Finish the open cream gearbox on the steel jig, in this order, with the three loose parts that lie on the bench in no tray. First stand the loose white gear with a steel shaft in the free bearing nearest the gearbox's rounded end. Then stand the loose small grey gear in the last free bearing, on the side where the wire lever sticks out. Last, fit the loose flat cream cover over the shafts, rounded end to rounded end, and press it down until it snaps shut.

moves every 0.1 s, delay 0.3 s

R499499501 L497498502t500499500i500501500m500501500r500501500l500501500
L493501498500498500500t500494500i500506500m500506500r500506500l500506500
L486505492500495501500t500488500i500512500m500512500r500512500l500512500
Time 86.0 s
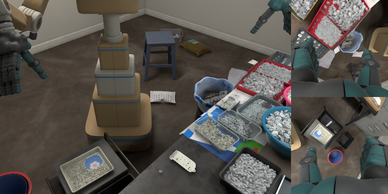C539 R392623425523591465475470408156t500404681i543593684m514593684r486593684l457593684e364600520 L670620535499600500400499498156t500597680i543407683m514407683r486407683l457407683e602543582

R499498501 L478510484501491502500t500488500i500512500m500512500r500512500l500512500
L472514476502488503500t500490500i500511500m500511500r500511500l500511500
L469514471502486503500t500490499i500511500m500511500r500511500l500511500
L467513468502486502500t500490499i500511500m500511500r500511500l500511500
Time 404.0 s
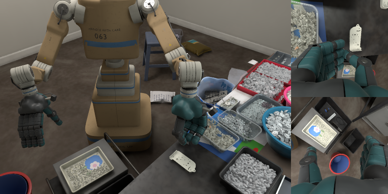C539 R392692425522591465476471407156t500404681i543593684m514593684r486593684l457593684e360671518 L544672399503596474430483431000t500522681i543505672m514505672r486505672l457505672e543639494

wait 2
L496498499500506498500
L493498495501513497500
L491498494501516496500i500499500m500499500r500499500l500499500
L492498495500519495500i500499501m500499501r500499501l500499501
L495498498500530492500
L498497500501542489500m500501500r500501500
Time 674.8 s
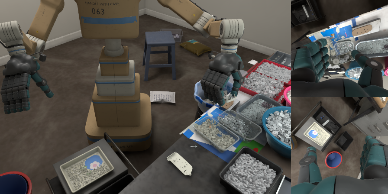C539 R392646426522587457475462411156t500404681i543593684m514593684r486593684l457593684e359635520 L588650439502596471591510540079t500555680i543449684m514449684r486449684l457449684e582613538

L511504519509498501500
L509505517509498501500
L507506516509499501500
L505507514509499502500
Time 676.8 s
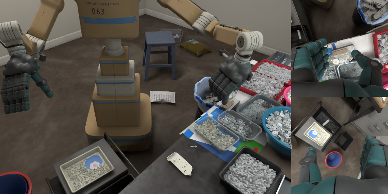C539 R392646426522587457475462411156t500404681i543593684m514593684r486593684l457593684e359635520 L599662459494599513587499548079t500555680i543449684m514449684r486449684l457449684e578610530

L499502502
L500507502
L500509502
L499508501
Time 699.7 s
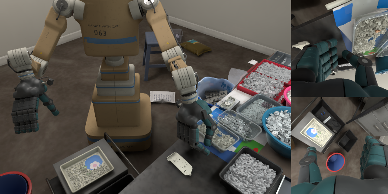C539 R392674426522588457475463411156t500404681i543593684m514593684r486593684l457593684e356663518 L558672391531588463587490547014t500522680i543482683m514482683r486482683l457482683e538638495

hold
hold
hold
hold
hold
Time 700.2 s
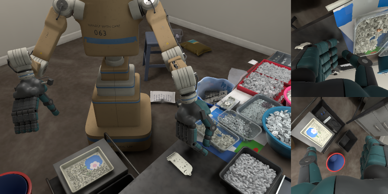C539 R392674426522588457475463411156t500404681i543593684m514593684r486593684l457593684e356663518 L557672390529588462589489544014t500522680i543482683m514482683r486482683l457482683e539638496

L501498502
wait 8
L500493501499501501500
L501489501
R500498501 L504491501499503503500
L507496500498505506500
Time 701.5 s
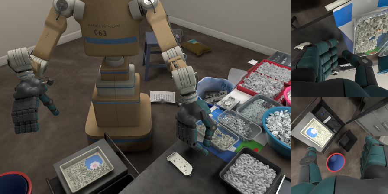C539 R392674426522588457475463411156t500404681i543593684m514593684r486593684l457593684e356663518 L557672391529588462589490545014t500522680i543482683m514482683r486482683l457482683e539638496

L510499500498506507500
L510499500497506507500
L509499500497506507500
L509499500497507507500
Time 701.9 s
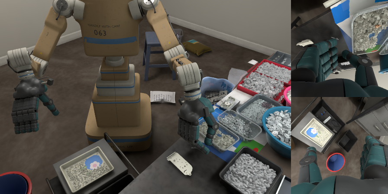C539 R391674426522588457475463411156t500404681i543593684m514593684r486593684l457593684e356663518 L558669390525588460591493541014t500521680i543482683m514482683r486482683l457482683e543637497

L509499500497507507500
L509499500497506507500
L508499499498506506500
L507498500498505505500
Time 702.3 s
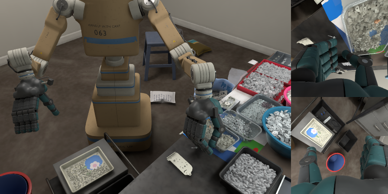C539 R392674426522588457475463411156t500404681i543593684m514593684r486593684l457593684e356663518 L563670389510588454595506531014t500521680i543482683m514482683r486482683l457482683e550636499

L504498501498503503500
L501499502499501501500t500500501
hold
Lt500500501
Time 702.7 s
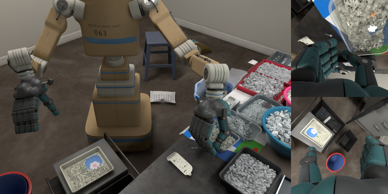C539 R392674426522588457475463411156t500404681i543593684m514593684r486593684l457593684e356663518 L566670388497587451596516523013t500521680i543482683m514482683r486482683l457482683e555633501

hold
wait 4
L496498503500504499500
L492498505500507499500
L491497505500509498500
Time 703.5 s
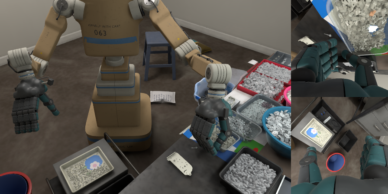C539 R392674426522588457475463411156t500404681i543593684m514593684r486593684l457593684e356663518 L566670388496587451596517521013t500521681i543482683m514482683r486482683l457482683e556633501

L491497505500509498500
L491498505500509499500
L491499505500508499500
L493500504500506499500
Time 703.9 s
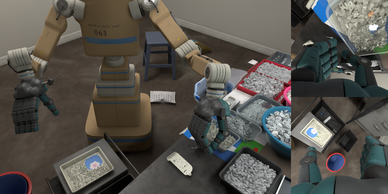C539 R392674426522588457475463411156t500404681i543593684m514593684r486593684l457593684e356663518 L564670389493587451598514511013t500521681i543482683m514482683r486482683l457482683e556634502

L494503503501505499500
L497505502
L499505502
L500503501
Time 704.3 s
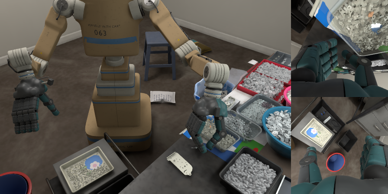C539 R392674426522588457475463411156t500404681i543593684m514593684r486593684l457593684e356663518 L560671391489587453599512500013t500521681i543482683m514482683r486482683l457482683e556635502

L499500499
L499499498
L500499499
L500499499499500499500
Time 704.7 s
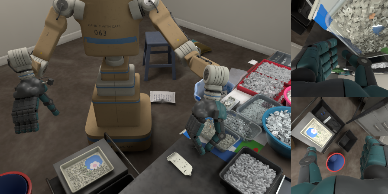C539 R392674426522588457475463411156t500404681i543593684m514593684r486593684l457593684e356663518 L560673391489588453599512499013t500521681i543482683m514482683r486482683l457482683e555635502

L500499499
L501499499i500501500
L501499499
L500499499
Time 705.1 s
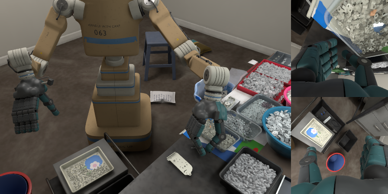C539 R392674426522588457475463411156t500404681i543593684m514593684r486593684l457593684e356663518 L560673389489588453599512499013t500521681i543482683m514482683r486482683l457482683e554634501

L500499499
L500499499
L500499499
L499499499
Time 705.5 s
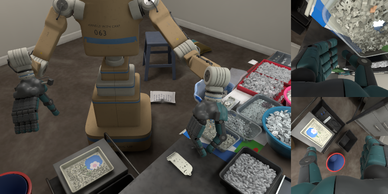C539 R392674426522588457475463411156t500404681i543593684m514593684r486593684l457593684e356663518 L561673388489588453599512499013t500521681i543482683m514482683r486482683l457482683e554633500

L499499499
L499499499
L499499499
L499499499
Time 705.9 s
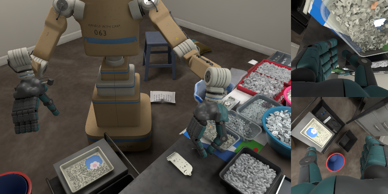C539 R392674426522588457475463411156t500404681i543593684m514593684r486593684l457593684e356663518 L561673387489588453599512499013t500521681i543482683m514482683r486482683l457482683e553632499

L499499499i500501501
L499499499
L499499498
hold
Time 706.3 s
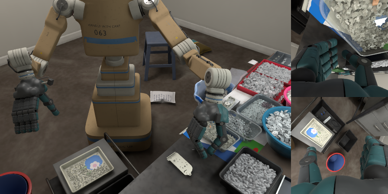C539 R392674426522588457475463411156t500404681i543593684m514593684r486593684l457593684e356663518 L561673386489588454599512499013t500521681i543482683m514482683r486482683l457482683e552630498

hold
hold
hold
hold
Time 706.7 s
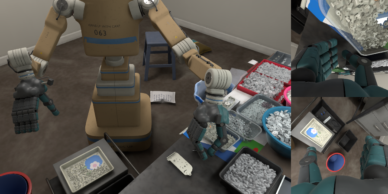C539 R392674426522588457475463411156t500404681i543593684m514593684r486593684l457593684e356663518 L561673385489588453599512499013t500521681i543482683m514482683r486482683l457482683e551629497

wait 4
L500494502
L500490502499499500500
L501489502499497500500i500500501
L503492503500494500500
L505495503500492499500i500500501
